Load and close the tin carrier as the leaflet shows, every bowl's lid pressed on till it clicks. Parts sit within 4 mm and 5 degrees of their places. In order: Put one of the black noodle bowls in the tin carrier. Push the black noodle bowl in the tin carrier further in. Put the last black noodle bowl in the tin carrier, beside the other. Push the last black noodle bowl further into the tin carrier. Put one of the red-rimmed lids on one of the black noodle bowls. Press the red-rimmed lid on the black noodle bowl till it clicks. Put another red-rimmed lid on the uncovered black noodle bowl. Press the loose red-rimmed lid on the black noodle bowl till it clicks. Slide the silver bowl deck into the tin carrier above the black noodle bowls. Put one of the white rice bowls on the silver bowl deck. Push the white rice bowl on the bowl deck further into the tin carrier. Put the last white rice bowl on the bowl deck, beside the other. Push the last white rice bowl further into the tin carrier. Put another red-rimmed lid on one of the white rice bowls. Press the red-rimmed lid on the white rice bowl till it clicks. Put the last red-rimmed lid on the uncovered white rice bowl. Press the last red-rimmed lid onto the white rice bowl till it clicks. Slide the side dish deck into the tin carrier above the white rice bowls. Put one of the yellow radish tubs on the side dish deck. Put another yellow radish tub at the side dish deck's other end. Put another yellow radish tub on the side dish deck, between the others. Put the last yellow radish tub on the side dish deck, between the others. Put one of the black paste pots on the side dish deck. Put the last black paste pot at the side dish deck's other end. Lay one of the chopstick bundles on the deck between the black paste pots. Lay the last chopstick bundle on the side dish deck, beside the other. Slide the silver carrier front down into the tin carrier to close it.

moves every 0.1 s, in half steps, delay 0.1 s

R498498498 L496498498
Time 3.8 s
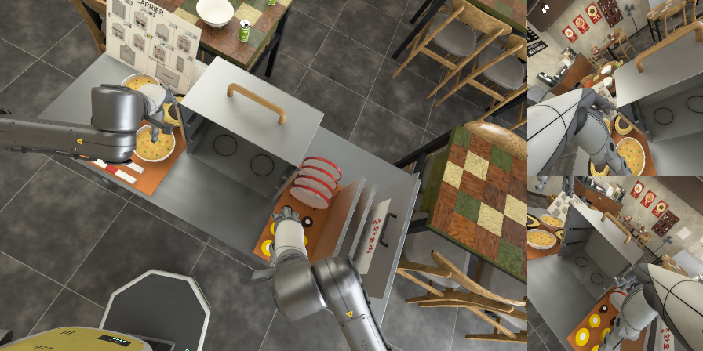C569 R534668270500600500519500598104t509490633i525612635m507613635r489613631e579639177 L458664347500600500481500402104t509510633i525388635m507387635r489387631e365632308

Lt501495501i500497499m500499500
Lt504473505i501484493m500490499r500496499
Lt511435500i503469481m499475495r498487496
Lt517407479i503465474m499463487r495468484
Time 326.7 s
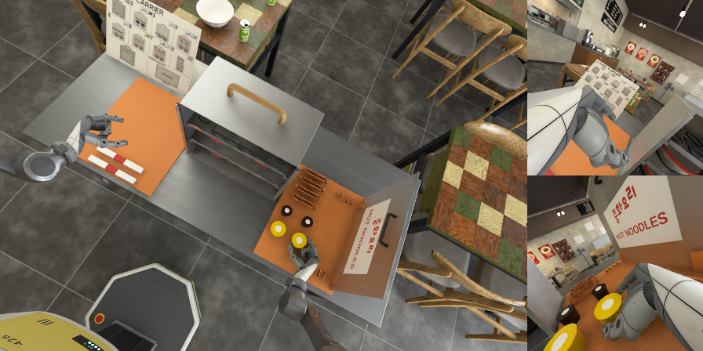C569 R578758276479546587596492527033t513516634i516584635m507547580r489543571e566664189 L419698353584546528532500405039t512488634i516410636m507453580r489457571e317626314

Rt501519497i502480496r500500497
Rt501522496i502478496m500500497r500500497
Rt501523496i502479496m500500497r500500497
R498494500t501522496m500500497r500500497
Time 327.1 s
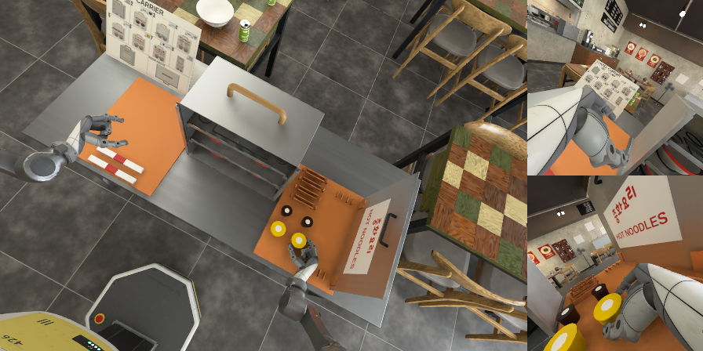C569 R578758276479546587596492527032t513516634i516582635m507547575r489543567e566664189 L419698353584546528532500405039t512488634i516410636m507453580r489457571e317626315

R498480498t501522497m500500497r500501497
R498464500t501522496m500500497r500501497
R492446504t501522496m500500497r500501497
R482432512t501522496m500500497
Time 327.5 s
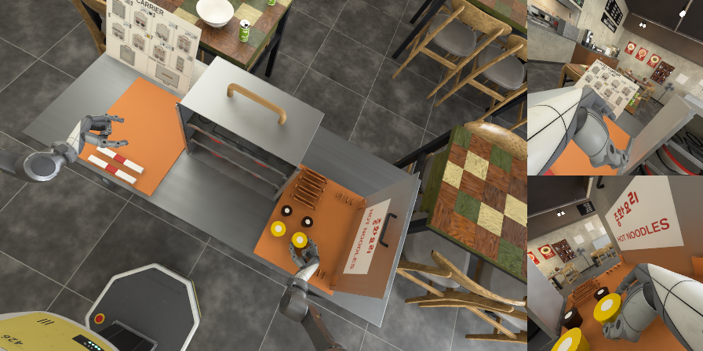C569 R578753277479546586596492527032t513516634i516582635m507547571r489544563e567661187 L419698353584546528532500405039t512488634i516410636m507453580r489457571e317626315

R464428527500502500500t501522496m500501498r500501498
R447430541500504500500t501522496m500501498e502466510
R433432551500504500500t501522496m500501499r500502499e500474524
R429432555502504500500t501522496m500501499e501476528
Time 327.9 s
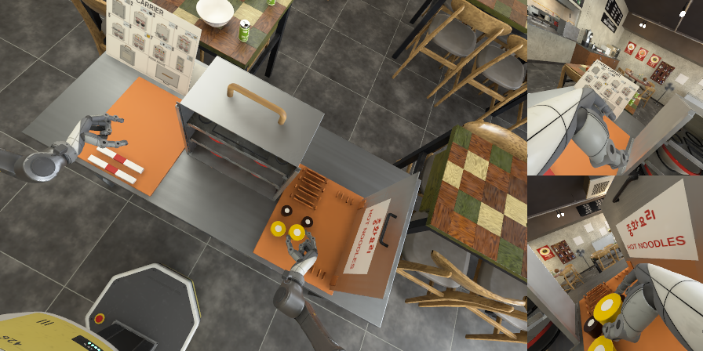C569 R570739283481546587596492525032t513516634i516582635m507548568r489546560e568653185 L419698353584546528532500405039t512488634i516410636m507453580r489457571e317626315

R427434557502504500500t501522496
R425434557502504500500t501522496
R427432557502504500500t501522496
R427436559500506500500t501522496
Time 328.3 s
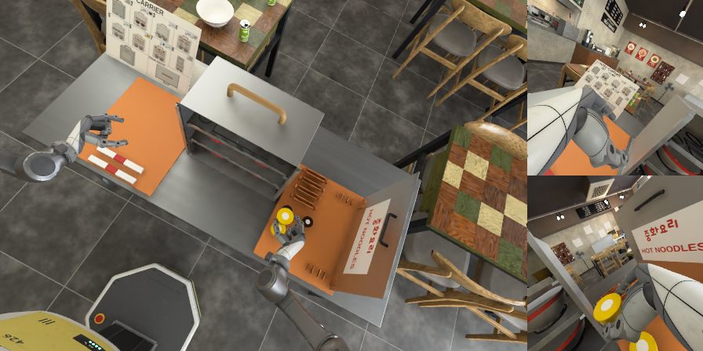C569 R555726295484546587597492522033t513516634i516582635m507549568r489547560e568648191 L419698353584546528532500405039t512488634i516410636m507453580r489457571e316626314

R427438559500506500500t501522496
R427438561t501522496
R427438563502504500500t501522496e483484578
R427438563502504500500t501522496
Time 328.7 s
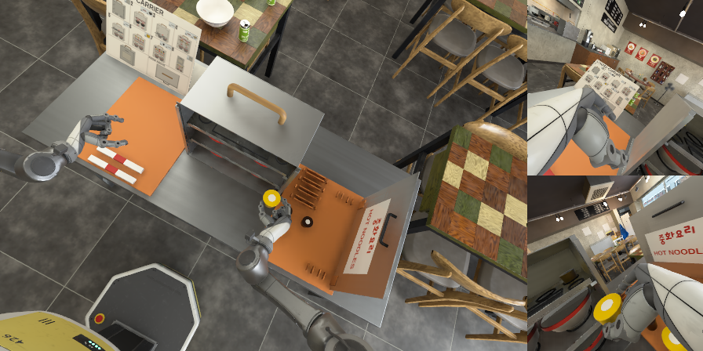C569 R541713308487546588598492519033t513516634i516582635m507549568r489547560e566646203 L419698353584546528532500405039t512488634i516410636m507453580r489457571e317626314

R427438561500504500500t501522496
R429440561500504500500t501522496
R427438563500506500500t501522496e456462597
R429442563t502522496e450454597
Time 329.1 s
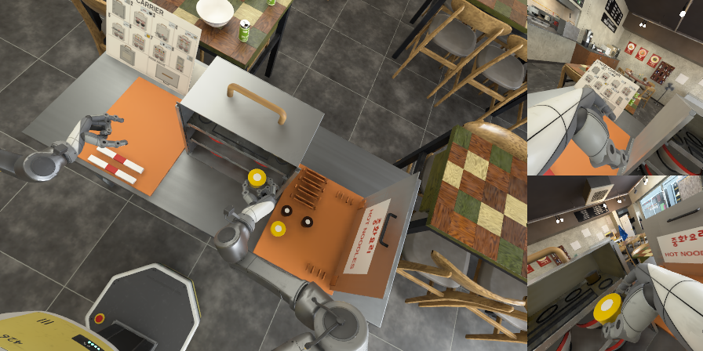C569 R526701321490546588598492516033t513516634i516582635m507549568r489547560e561642219 L419698353584546528532500405039t512488634i516410636m507453580r489457571e317626315

R433454569500504500500t502522496e442460595
R443470573502504500500t502522496e438464591
R457486563t502522496
R473492549500502500500t502522496
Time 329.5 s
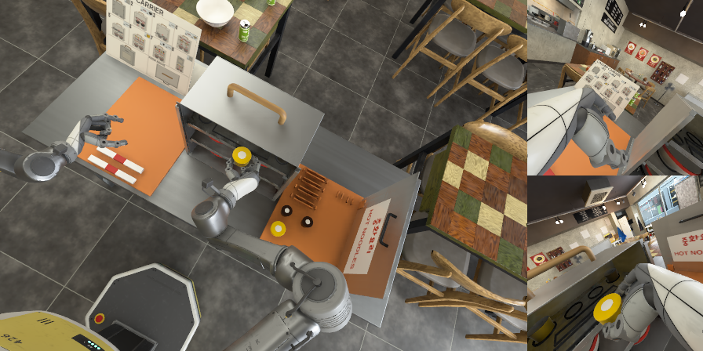C569 R513693336492545589599492513033t513516634i516582635m507549568r489547560e550633238 L419698353584545528532500405039t512488634i516410636m507453580r489457571e317626314

R486498526t502522496
R496498510t502522496
Rt502522496
Rt502522496
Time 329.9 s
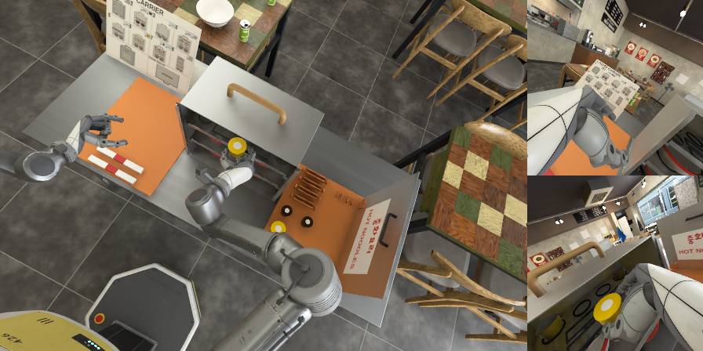C569 R510693342493546589599492512033t513516634i516582635m507549568r489547560e545632245 L419698353584546528532500405039t512488634i516410636m507453580r489457571e317626314

R500498496t502522496
Rt502522496
Rt502522496
Rt502522496
R502498496t502522496
R504498494t502522496
Rt502522496
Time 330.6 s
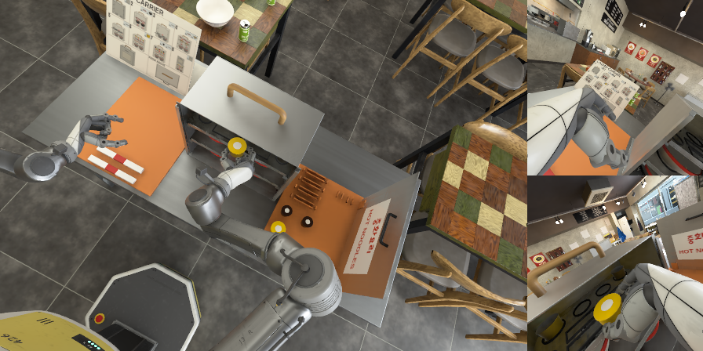C569 R510693342493546589599492512033t513516634i516582635m507549568r489547560e545632245 L419698353584545528532500405039t512488634i516410636m507453580r489457571e317626314

Rt502522496
Rt502522496
Rt502522496
R502498506t502522496
R504500522502500500500t502522496
R509502542t502522496
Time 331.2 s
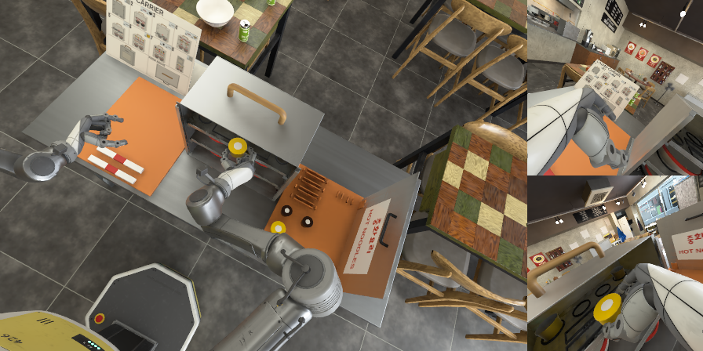C569 R510693342493546589599492512033t513516634i516582635m507549568r489547560e545632245 L419698353584545528532500405039t512488634i516410636m507453580r489457571e317626314

R511504562504500498500t502522496
R513504574t502522496e465510539
R513504578504500498500t502522496e457496543
R513502576504498500500t502522496e457500541
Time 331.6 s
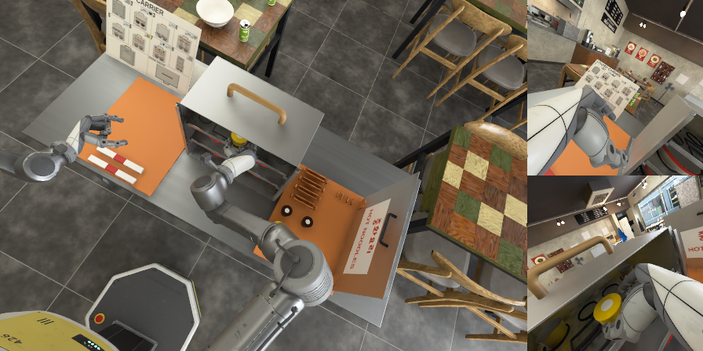C569 R512695354493544589599491512033t513516634i516582635m507549568r489547560e540634250 L419699353584546528532500405039t512488634i516410636m507453580r489457571e317626314

R513502576504498500500t502522496e463520537
R515502574504500500500t502522496e463528535
R515502568t502522496e463528533
R511502556502500498500t502522496
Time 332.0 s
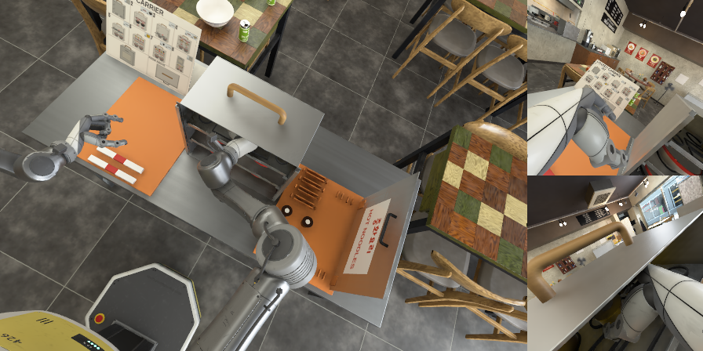C569 R515696371493542590599491512033t513516634i516582635m507549568r489547560e532636257 L419698353584545528532500405039t512488634i516410636m507453580r489457571e317626314

R507498542t502522496
R505504528t502522496
R504504518t502522496
R502506510t502522496
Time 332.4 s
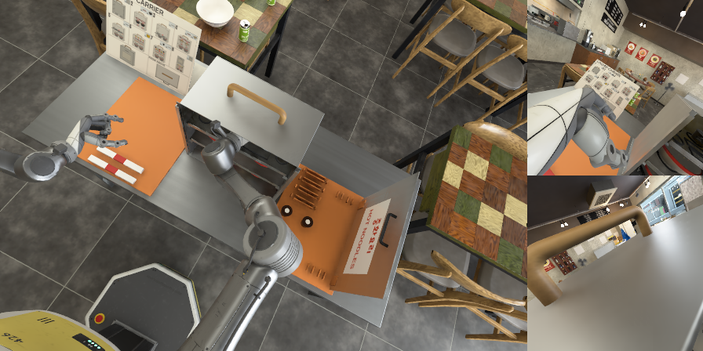C569 R517697381493541591599490512033t513516634i516582635m507549568r489547560e527641262 L419699353584545528532500405039t512488634i516410636m507453580r489457571e317626314

R502506502t502522496
R500506500t502522496
Rt502522496
Rt502522496
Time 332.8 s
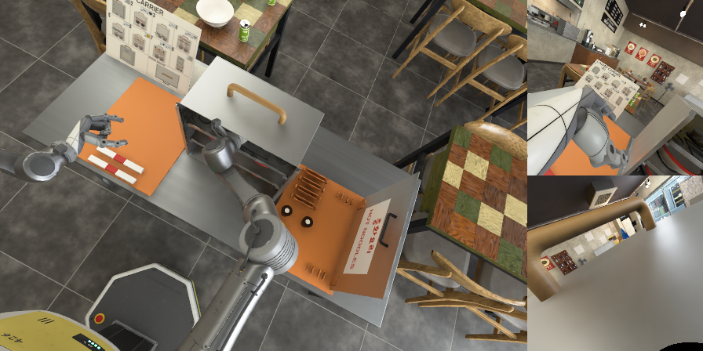C569 R517699383493541591599490512033t513516634i516582635m507549568r489547560e525643263 L419698353584545528532500405039t512488634i516410636m507453580r489457571e317626314

R502498496t502522496
Rt502522496
Rt501512498i501488498
Rt500501500i500499500
Rt500499500i500501500
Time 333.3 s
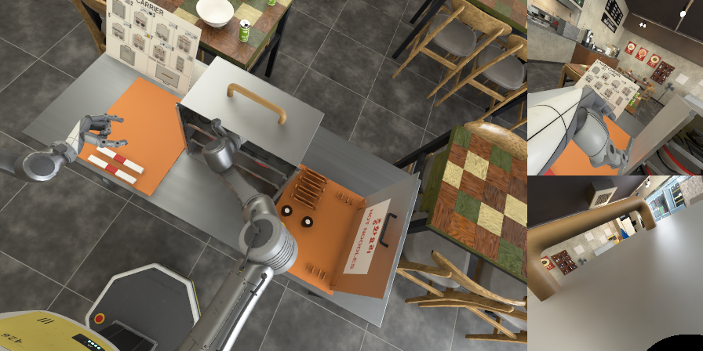C569 R517699383493541591599490512034t513516634i516582635m507549568r489547560e525643263 L419698353584545528532500405039t512488634i516410636m507453580r489457571e317626314

hold
Ri500501500
Rt500499500
R500498496t499496500i500504500
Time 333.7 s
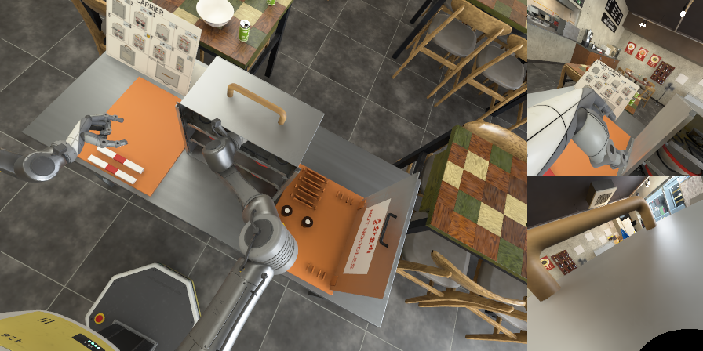C569 R517699383493541591599490512036t513514634i516584635m507549568r489547560e525643263 L419698353584545528532500405039t512488634i516410636m507453580r489457571e317626314

hold
Ri500504500m500500501r500499501
Rt500501500i500502500m500499506r500498505
Rr500497507
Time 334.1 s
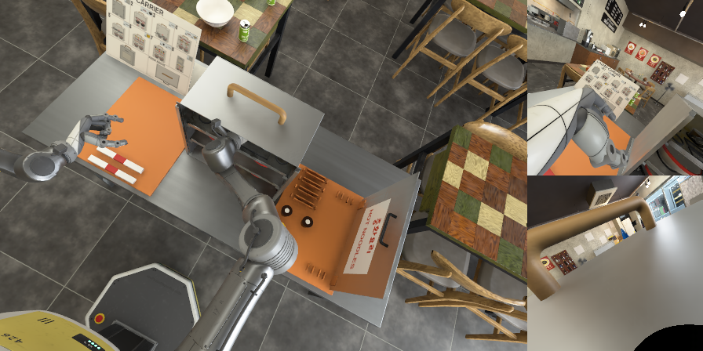C569 R517699383493541591599490512042t512511634i516589635m507549568r489546561e525643263 L419698353584545528532500405039t512488634i516410636m507453580r489457571e317626314

Rm500500506r500498507
R500496492m500500506r500499506
R500494484m500499506
R497492472
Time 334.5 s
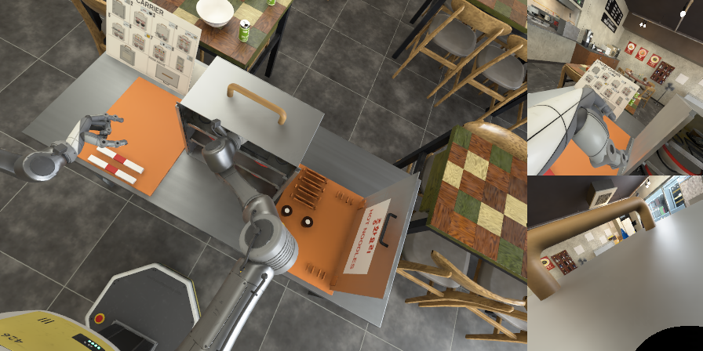C569 R517699383493541591599490512040t512512634i516589635m507548577r489543570e525643263 L419699353584545528532500405039t512488634i516410636m507453580r489457571e317626314

R495492456r500500501
R493490440
R491490424
R488488408
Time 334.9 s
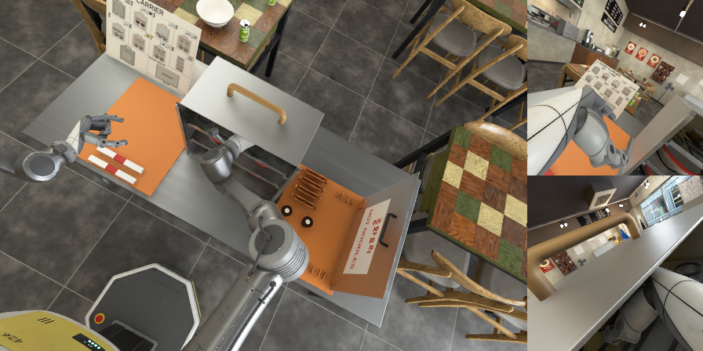C569 R515697373493541591599490512040t512512634i516589635m507547580r489543571e530639259 L419698353584545528532500405039t512488634i516410636m507453580r489457571e317626314

R486488396
R488488392
R492490390
R502498390500498500500
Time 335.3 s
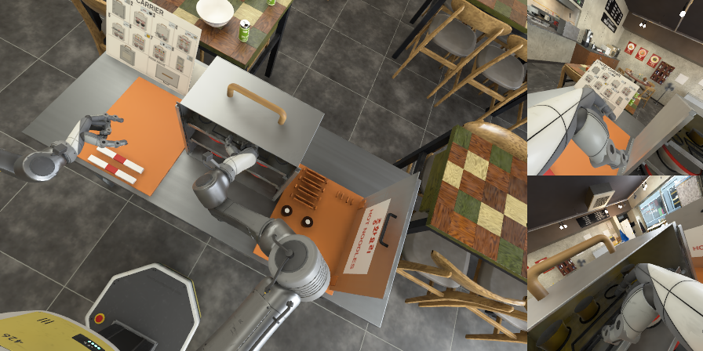C569 R513695352493541591599490512040t512512634i516589635m507547580r489543571e539633251 L419698353584545528532500405039t512488634i516410636m507453580r489457571e317626314

R516508392500496500500
R530520397500494502500
R542530401500492502500
R550544405500492500500
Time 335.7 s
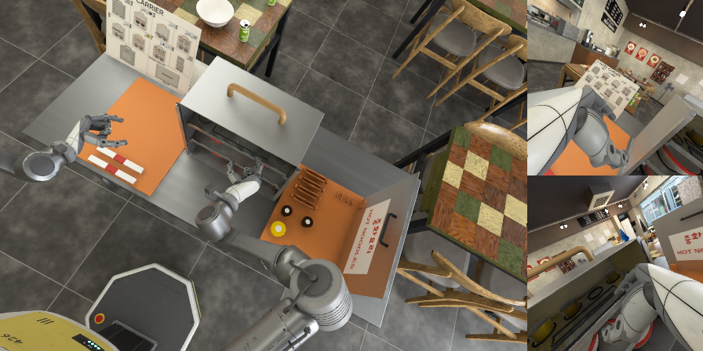C569 R517697331490541591598490515040t512512634i516589635m507547580r489543571e549632239 L419698353584545528532500405039t512488634i516410636m507453580r489457571e317626314

R554552411500492500500
R557562419498494500500
R557568425498496500500
R555572429500496500500e529544439
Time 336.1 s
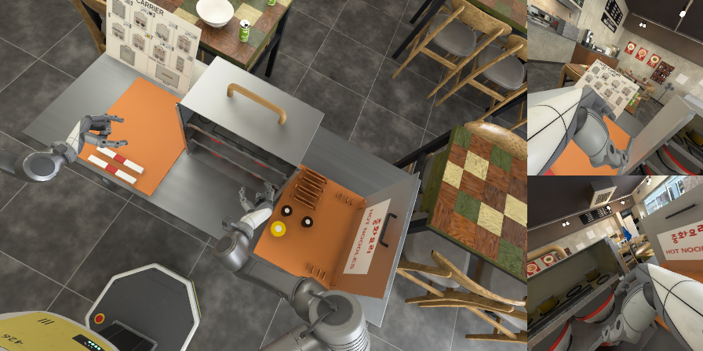C569 R528708314486542590598490520040t512512634i516589635m507547580r489543571e558636224 L419698353584545528532500405039t512488634i516410636m507453580r489457571e317626314

R555574431500496500500e531554429
R557576433500496500500e527558424 Le502500502
R559576433500496500500e521554426
R559574435500494500500e515550430
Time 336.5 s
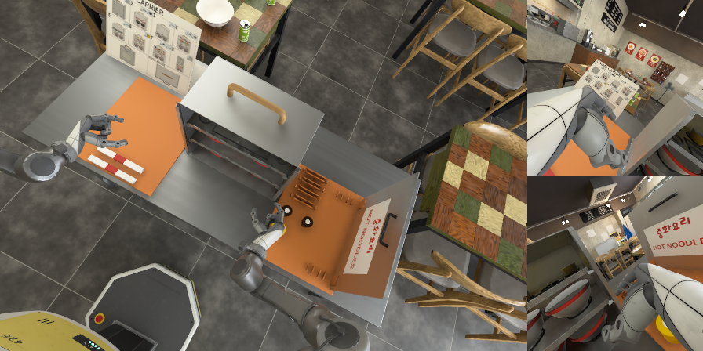C569 R539724300484542589597490522040t512512634i516589635m507547580r489543571e564646210 L419698353584546528532500405039t512488634i516410636m507453580r489457571e317626314

R561572435e511546432
R561574437500496500500
R555566443498496500500e503532456
R545556453498496500500e501532458
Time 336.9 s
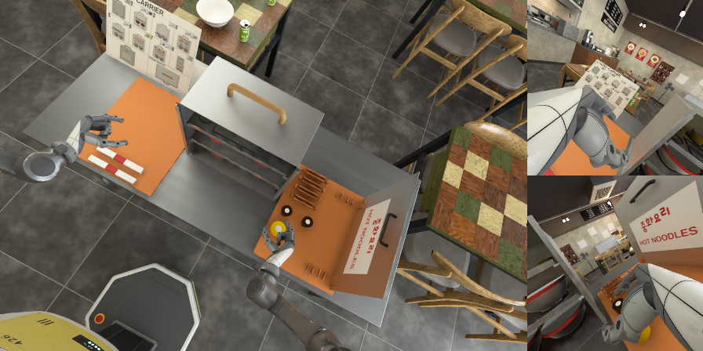C569 R552740288481542589596490526040t512512634i516589635m507547580r489543571e567656196 L419698353584546528532500405039t512488634i516410636m507453580r489457571e317626314

R533540463
R522526476500498500500
R510512488
R504504496
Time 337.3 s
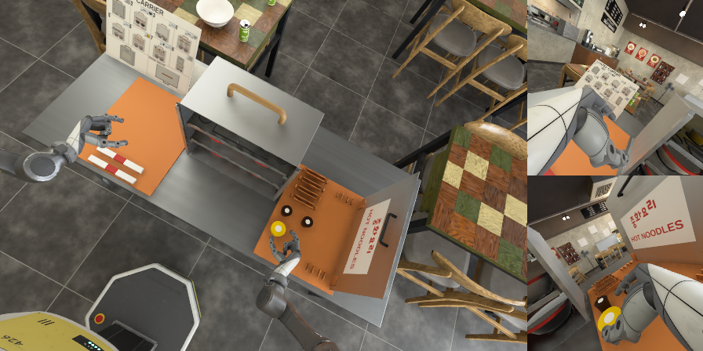C569 R558748281479543588596490528040t512512634i516589635m507547580r489543571e567661190 L419698353584546528532500405039t512488634i516410636m507453580r489457571e317626314

hold
hold
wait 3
R496498500
hold
